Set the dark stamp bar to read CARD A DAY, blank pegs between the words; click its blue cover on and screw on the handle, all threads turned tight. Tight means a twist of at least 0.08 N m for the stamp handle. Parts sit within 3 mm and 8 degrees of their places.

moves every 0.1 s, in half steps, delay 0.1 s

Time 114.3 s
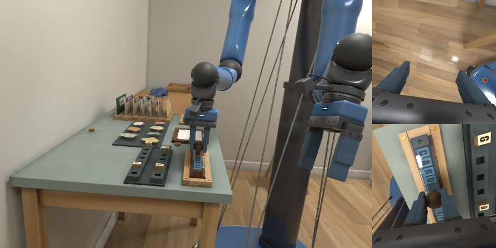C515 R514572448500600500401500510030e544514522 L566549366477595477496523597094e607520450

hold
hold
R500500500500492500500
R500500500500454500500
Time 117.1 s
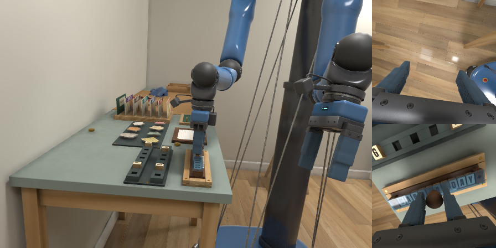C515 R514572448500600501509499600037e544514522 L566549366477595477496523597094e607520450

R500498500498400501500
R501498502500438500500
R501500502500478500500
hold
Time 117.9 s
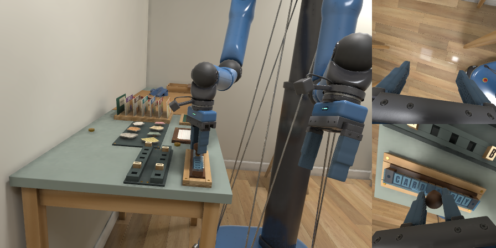C515 R514572448500600500453500588030e544514522 L566549366477595477496523597094e607520450

R500500500500508500500
R500500500500546500500
R500500500500586500492
R500500500500604500500
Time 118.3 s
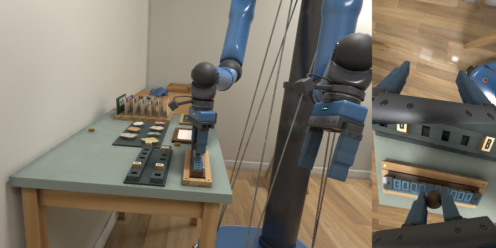C515 R514572448500600500475500597030e544514522 L566549366477595477496523597094e607520450

R500500500500608500500
R500500500500608500500
R500500500500606500500
R500500500500606500500
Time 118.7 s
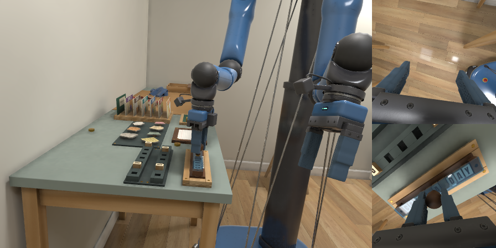C515 R514572448500600500553500585030e544514522 L566549366477595477496523597094e607520450

R500500500500608500500
R500500500500608500500
R500500500500608500500
R500500500500608500500
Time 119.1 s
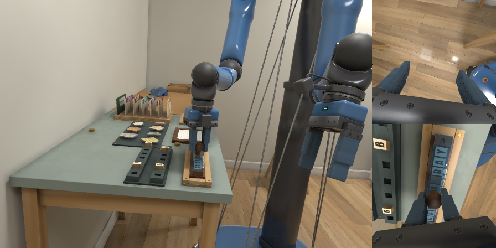C515 R515572448500600500598500520030e544514522 L566549366477595477496523597094e607520450

R500500500500608500500
R500500500500608500500
R500500500500608500500
R500500500500608500500
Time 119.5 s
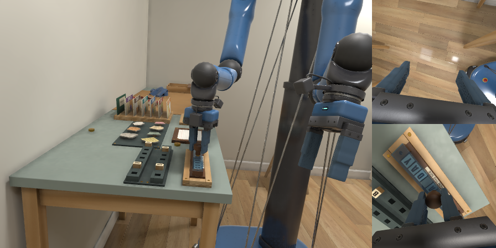C515 R515572448500600500582500442030e544514522 L566549366477595477496523597094e607520450

R500500500500608500500
R500500500500608500500
R500500500500608500500
R500500500500606500500
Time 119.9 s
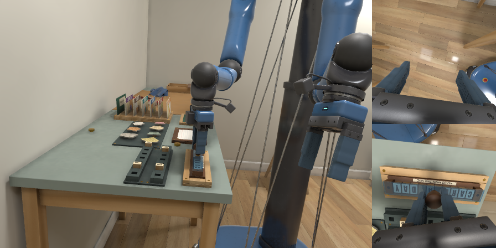C515 R515572448500600500514500401030e544514522 L566549366477595477496523597094e607520450

R500500500500608500500
R500500500500608500500
R500500500500608500500
R500500500500608500500
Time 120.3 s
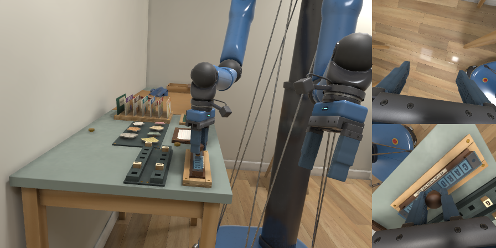C515 R515572448500600500437500422030e544514522 L566549366477595477496523597094e607520450

R500500500500606500500
R500500500500606500500
R500500500500600500500
R500500500500564500500
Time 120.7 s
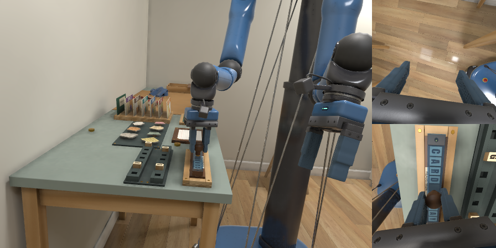C515 R515572448500600500400500491030e544514522 L566549366477595477496523597094e607520450

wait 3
R500500500500500500510
R500500500500500500507
hold
hold
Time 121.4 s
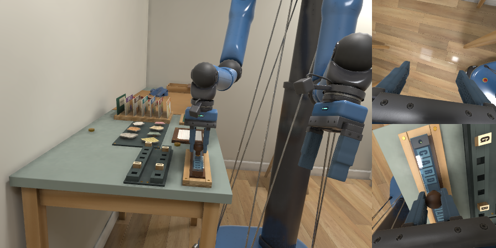C515 R515572448500600500400500510030e544514522 L566549366477595477496523597094e607520450

hold
hold
R501500502500476500500
R501500502500432500500
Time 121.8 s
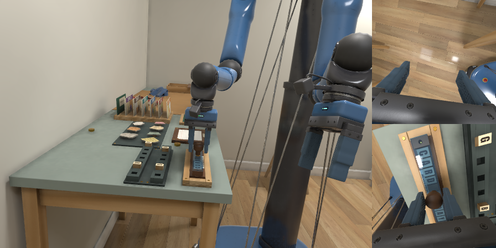C515 R514572448500600500400500507037e544514522 L566549366477595477496523597094e607520450

R500500500500402500500
R500498500500394500500
R500498500500394500500
R500500500500392500500
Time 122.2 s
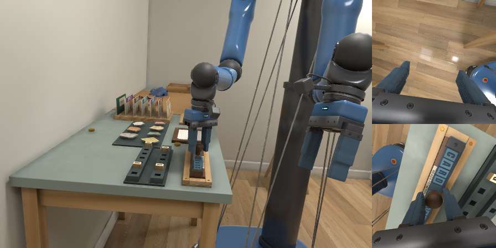C515 R515572448500600500420500440037e544514522 L566549366477595477496523597094e607520450

R500500500500392500500
R500500500500392500500
R500500500500392500500
R500500500500392500500
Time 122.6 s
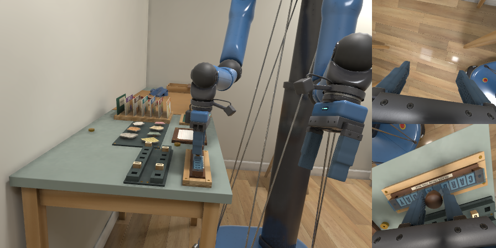C515 R514572448500600500489500401037e544514522 L566549366477595477496523597094e607520450

R501498502500394500500
R501498502500392500500
R500500500500392500500
R500500500500394500500
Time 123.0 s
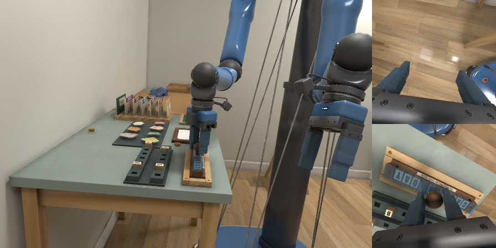C515 R514572448500600500565500424037e544514522 L566549366477595477496523597094e607520450

R500500500500392500500
R500500500500392500500
R500500500500392500500
R500498500500392500500
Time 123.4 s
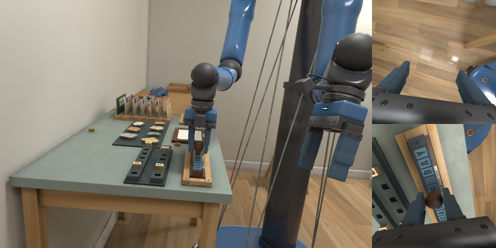C515 R514572448500600500600500495037e544514522 L566549366477595477496523597094e607520450

R500498500500392500500
R500500500500394500500
R501500502500394500500
R501500502500392500500
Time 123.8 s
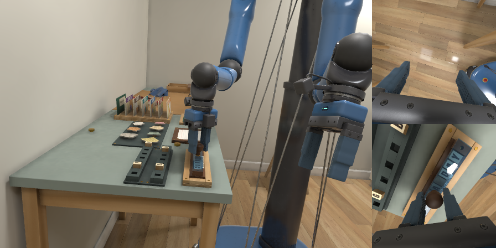C515 R514572448500600500573500569037e544514522 L566549366477595477496523597094e607520450

R500500500500392500500
R500500500500392500500
R500498500500392500500
R500498500500392500500
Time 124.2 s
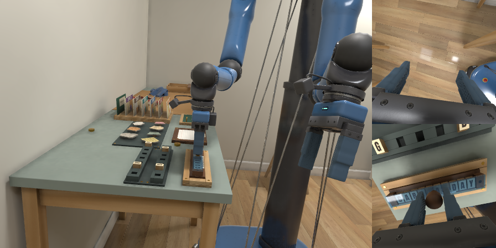C515 R514572448500600500499500600037e544514522 L566549366477595477496523597094e607520450

R500500500500418500500
R500500500500460500500
hold
hold
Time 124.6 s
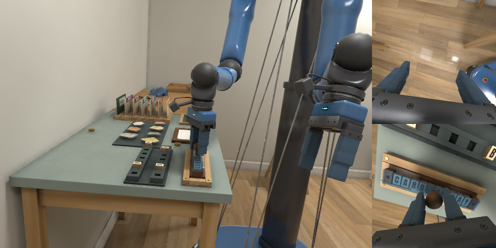C515 R514572448500600500452500588037e544514522 L566549366477595477496523597094e607520450

R500500500500502500488
hold
hold
hold
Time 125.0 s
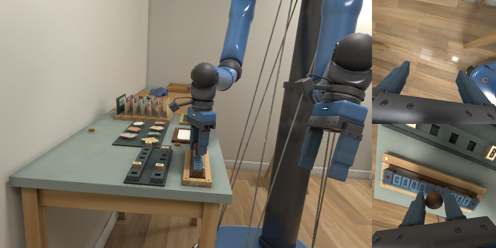C515 R514572448500600500453500588032e544514522 L566549366477595477496523597094e607520450

hold
hold
R501498502500524500492
R501498502500566500500
R500498500500596500500
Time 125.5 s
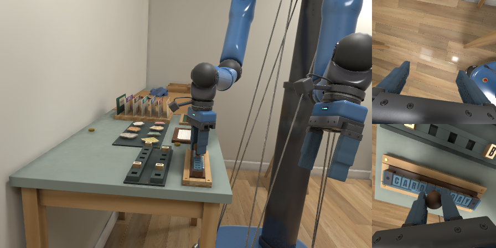C515 R514572448500600500460500591030e544514522 L566549366477595477496523597094e607520450

R502500499500606500500
R502498499500608500500
R500498500500608500500
R500500500500608500500
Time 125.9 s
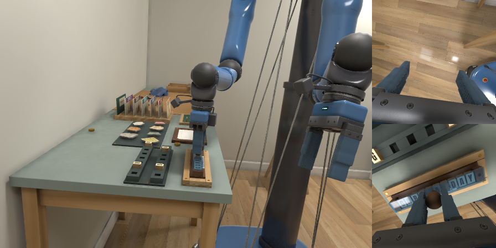C515 R515572448500600500534500594030e544514522 L566549366477595477496523597094e607520450

R500500500500608500500
R500498500500608500500
R500500500500608500500
R500500500500608500500
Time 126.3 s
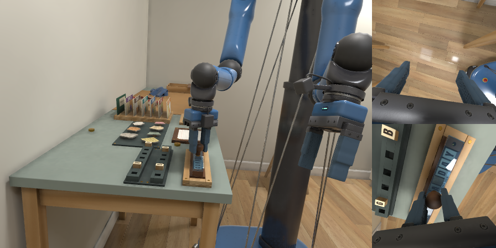C515 R514572448500600500592500539030e544514522 L566549366477595477496523597094e607520450

R500500500500608500500
R500500500502606499500
R500500500502606499500
R500500500500608500500
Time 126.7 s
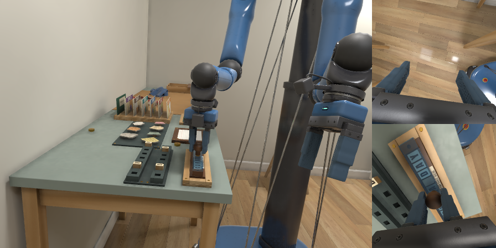C515 R515573448500600500592500460030e544514522 L566549366477595477496523597094e607520450

R500500500500608500500
R500500500500608500500
R500500500500608500500
R500500500500608500500
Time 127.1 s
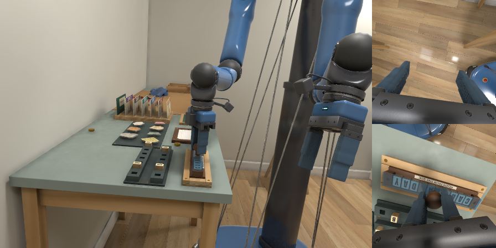C515 R515573448500600500534500406030e544514522 L566549366477595477496523597094e607520450

R500500500500608500500
R500500500500608500500
R500500500502606499500
R501500502502608499500
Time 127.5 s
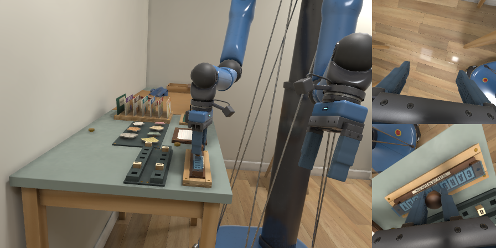C515 R515573448500600499454500411030e544514522 L566549366477595477496523597094e607520450

R501500502500608500500
R501500502500608500500
R500500500500608500500
R500500500500582500500
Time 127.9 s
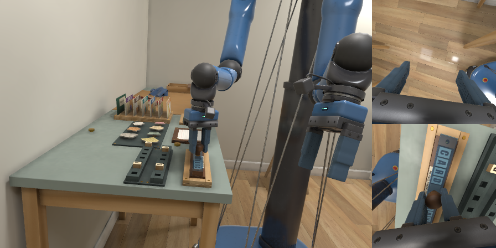C515 R515573448500600499404500472030e544514522 L566549366477595477496523597094e607520450

R500500500500540500500
hold
hold
R500500500500498500510
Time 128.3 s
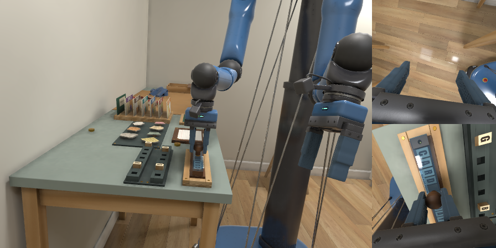C515 R514573448500600500401500510030e544514522 L566549366477595477496523597094e607520450

R500500500500500500507
hold
hold
R500498500500492500500
R500498500500454500500
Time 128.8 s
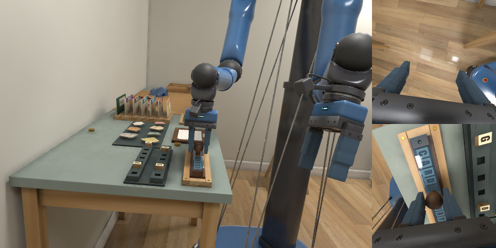C515 R514573448500600500401500510037e544514522 L566549366477595477496523597094e607520450

R500500500500414500500
R501500502500396500500
R501500502500392500500
R500500500500392500500
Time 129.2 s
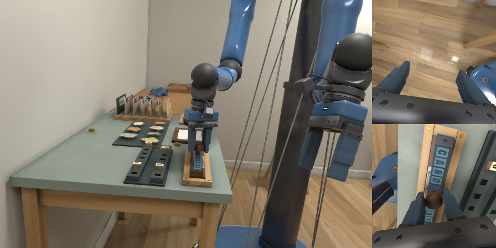C515 R514573448500600500410500457037e544514522 L566549366477595477496523597094e607520450

R500500500500392500500
R500498500500392500500
R500498500500394500500
R500500500500394500500
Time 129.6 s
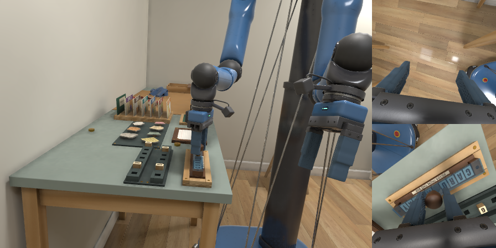C515 R514573448500600500469500405037e544514522 L566549366477595477496523597094e607520450

R500500500500392500500
R501500502500392500500
R501500502500392500500
R500500500500392500500
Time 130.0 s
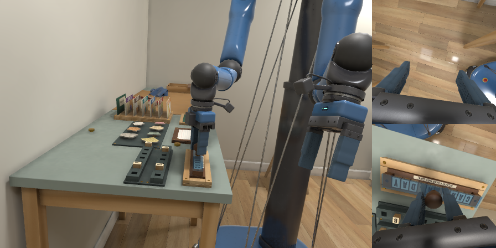C515 R514573448500600500548500412037e544514522 L566549366477595477496523597094e607520450

R500498500500392500500
R500498500500394500500
R500500500500394500500
R500500500500392500500
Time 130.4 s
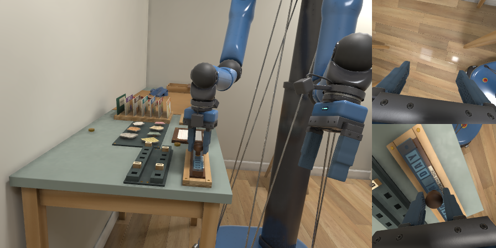C515 R514573448500600500597500475037e544514522 L566549366477595477496523597094e607520450

R500500500500392500500
R500500500500392500500
R500498500500392500500
R500498500500392500500
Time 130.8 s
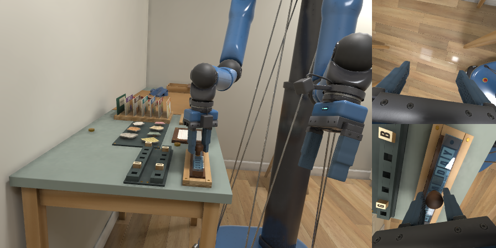C515 R514573448500600500585499553037e544514522 L566549366477595477496523597094e607520450

R500500500498392501500
R500500500498394501500
R501498502500394500500
R501498502500392500500
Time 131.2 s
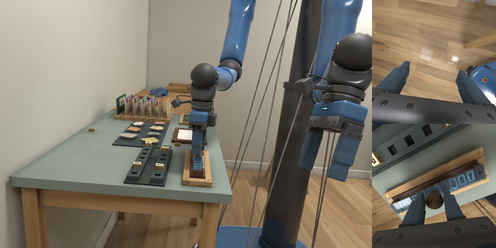C515 R514573448500600500520500598037e544514522 L566549366477595477496523597094e607520450

R500500500500400500500
R500500500500438500500
R502500499500478500500
hold
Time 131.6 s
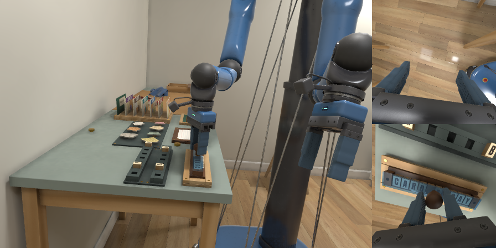C515 R514573448500600500454500589037e544514522 L566549366477595477496523597094e607520450

R500500500500500500488
hold
hold
hold
hold
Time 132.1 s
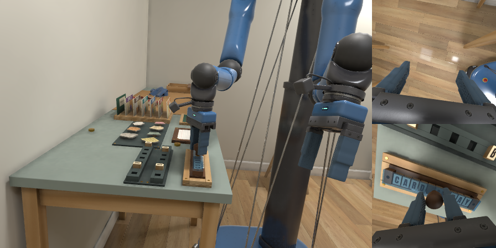C515 R515573448500600500453500588032e544514522 L566549366477595477496523597094e607520450

hold
R500500500500508500500
R500500500500546500492
R500500500500586500500
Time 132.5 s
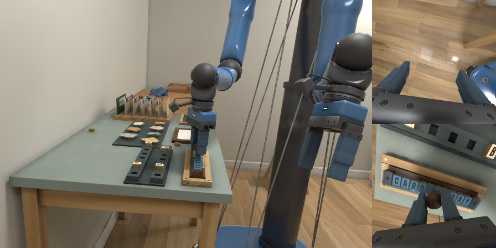C515 R514573448500600500459500591030e544514522 L566549366477595477496523597094e607520450

R500500500500604500500
R500500500500606500500
R500500500501606502500
R500500500501608502500
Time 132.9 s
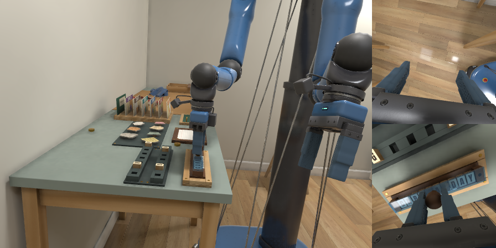C515 R514573448500600500534500594030e544514522 L566549366477595477496523597094e607520450

R500500500500608500500
R500500500500608500500
R500500500500608500500
R500500500500608500500
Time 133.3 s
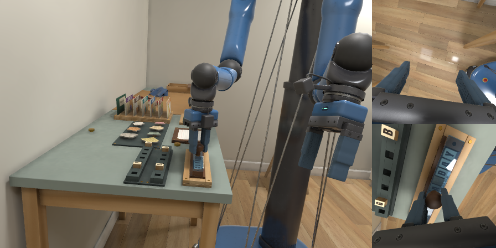C515 R515573448500600500592500539030e544514522 L566549366477595477496523597094e607520450

R500500500500608500500
R500500500500608500500
R500500500500608500500
R500500500500606500500
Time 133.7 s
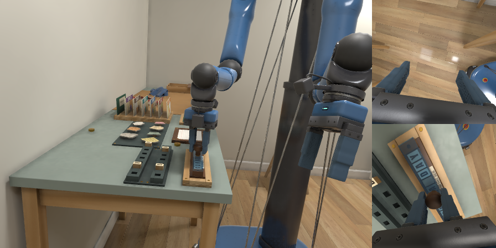C515 R515573448500600500592500460030e544514522 L566549366477595477496523597094e607520450

R500500500500606500500
R500500500500608500500
R500500500500608500500
R500500500500608500500
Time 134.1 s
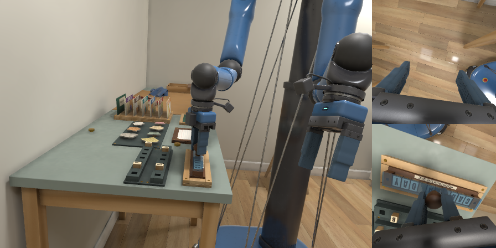C515 R515573448500600500534500406030e544514522 L566549366477595477496523597094e607520450

R500500500500608500500
R500500500500608500500
R500500500500608500500
R500500500500610500500
